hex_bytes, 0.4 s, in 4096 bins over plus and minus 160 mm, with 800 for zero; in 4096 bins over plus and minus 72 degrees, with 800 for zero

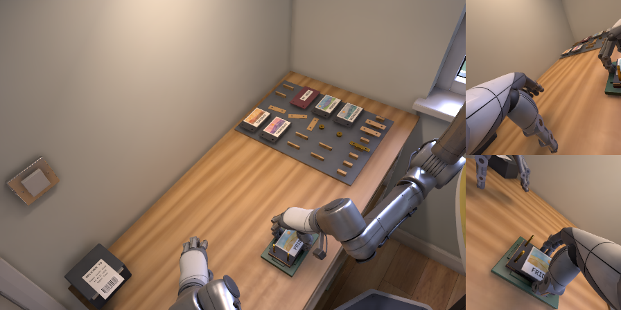R 85 919 481, -2 100 2, -80 -2 61, 66, tips 12 9 134, 26 92 135, 7 92 136, -11 46 62. L -144 889 400, 6 94 33, 24 31 -92, 104, tips 9 10 133, 25 -112 135, 6 -113 135, -11 -113 131. Base. Camera 956, -6 75 66, 100 9 0

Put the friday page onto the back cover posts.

7FF8057EF80080080056E81979780A80783E800806837811800800800800800800800800800000800800800800800800800800800800800800800800800
